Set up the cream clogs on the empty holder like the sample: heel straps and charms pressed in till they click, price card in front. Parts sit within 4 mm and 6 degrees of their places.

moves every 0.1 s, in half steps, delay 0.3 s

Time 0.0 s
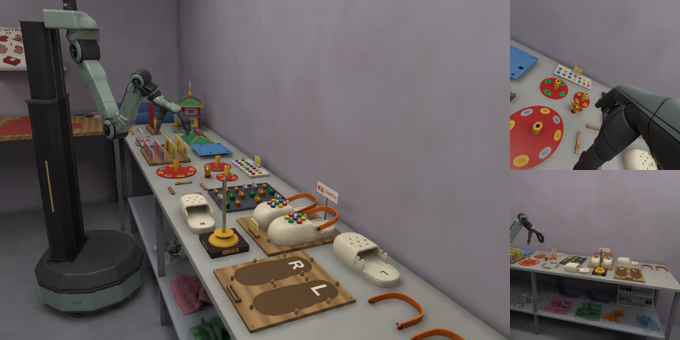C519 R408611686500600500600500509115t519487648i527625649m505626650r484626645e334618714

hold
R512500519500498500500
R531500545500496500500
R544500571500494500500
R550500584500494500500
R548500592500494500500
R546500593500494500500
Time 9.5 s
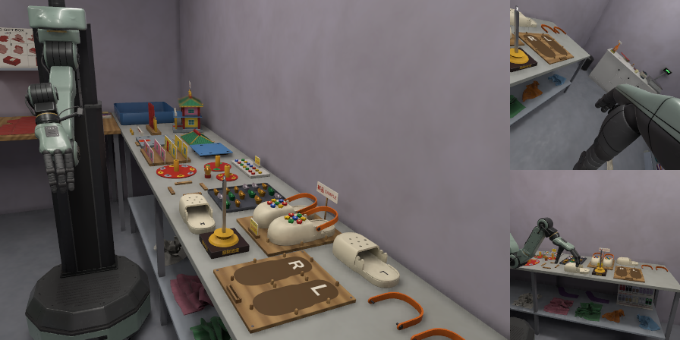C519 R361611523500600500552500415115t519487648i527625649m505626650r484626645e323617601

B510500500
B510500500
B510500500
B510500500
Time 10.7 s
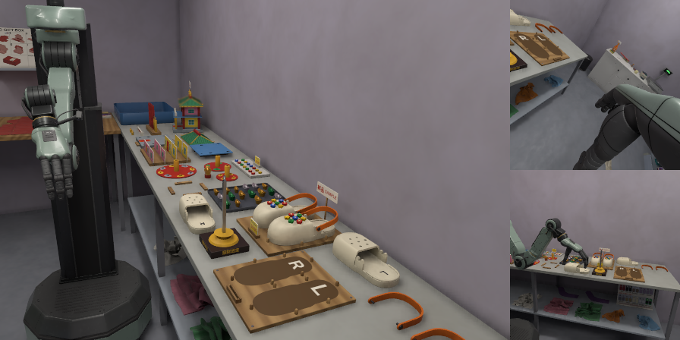C519 R365611511500600500552500415115t519487648i527625649m505626650r484626645e328617589

B504500500
B503500500
B503500500
hold
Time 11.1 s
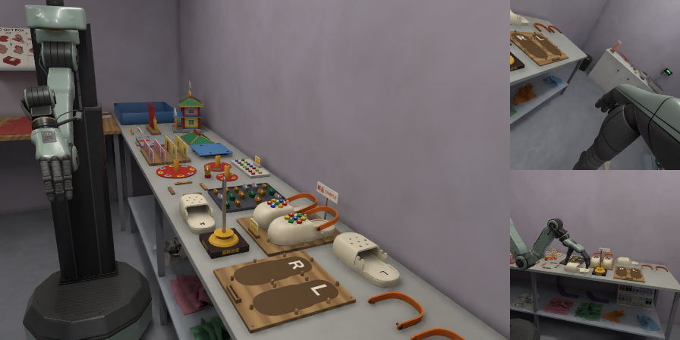C519 R366611508500600500552500415115t519487648i527625649m505626650r484626645e328617587

hold
hold
hold
hold
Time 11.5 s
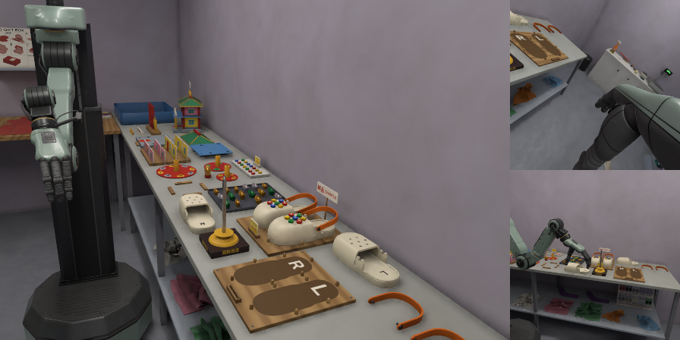C519 R366611507500600500552500415115t519487648i527625649m505626650r484626645e329617586

hold
hold
hold
hold
hold
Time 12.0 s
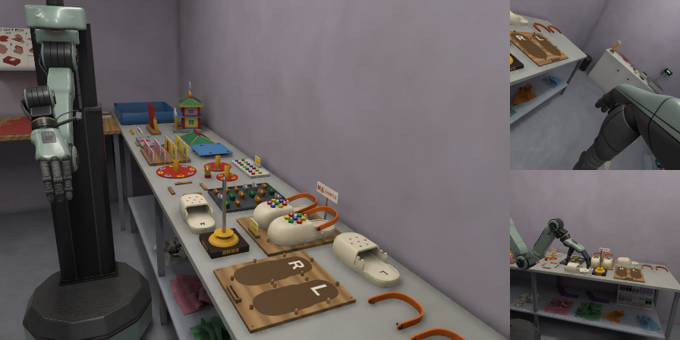C519 R366611508500600500552500415115t519487648i527625649m505626650r484626645e329617586

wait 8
R524510523500488500500
R549520549500476500500
R564526563500470500500
R570526568500466500500
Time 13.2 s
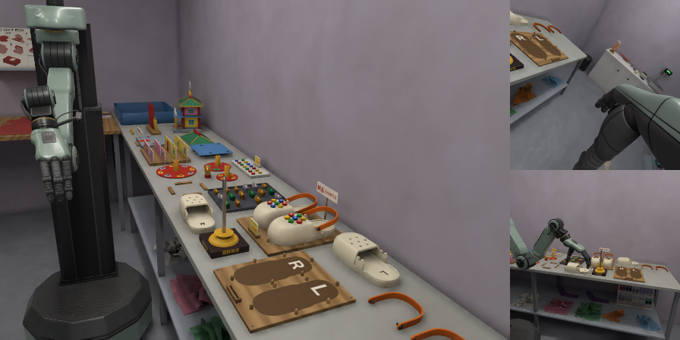C519 R368612510500600500556500417115t519487648i527625649m505626650r484626645e329618587

R570528568500466500500
R568528565500466498500
R568528567502466498500
R570526568502466500500
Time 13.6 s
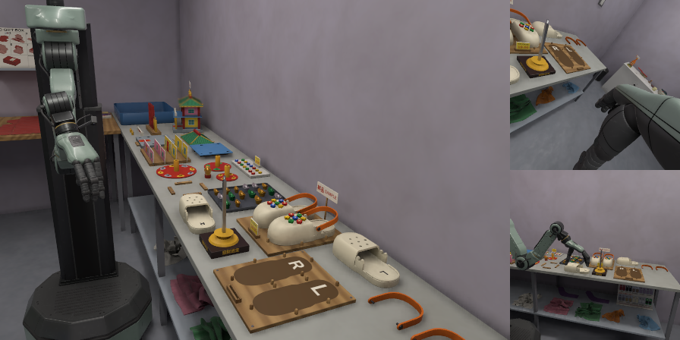C519 R383618524499600499574500433115t519487648i527625649m505626650r484626645e332622596

R570528568500466500500
R570528568500466498500
R570528568502466498500
R570528566502468498500
